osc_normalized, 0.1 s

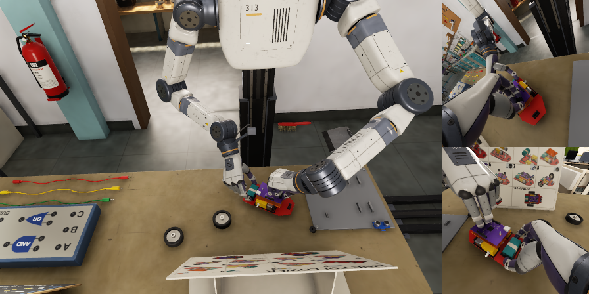R 381 -60 25, 16 51 -84, 96 -27 2, 33, tips 20 15 124, 16 82 125, 6 44 73, -10 40 65, -22 40 58. L 432 26 67, -2 -9 -100, 72 69 -7, 5, tips 23 -35 124, 24 -60 126, 6 -52 124, -10 -41 58, -21 -40 53. Base. Camera 932 -107 771, -72 -5 -70, -1 100 -7

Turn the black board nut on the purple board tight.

[0.000, 0.000, 0.000, 0.000, 0.000, 0.000, 0.34, 0.000, 0.000, 0.000, 0.000, 0.000, 0.000, 0.000, 0.000, 0.000, 0.000, 0.000, 0.000, 0.000, 0.000, 0.000, -0.005, 0.002, 0.000, 0.000, 0.001, -0.009, 0.99, 0.000, 0.000, 0.000, 0.000, 0.000, 0.000, 0.000, 0.000, 0.000, 0.000, 0.000, 0.000, 0.000, 0.000, 0.000, 0.000, 0.000, 0.000]
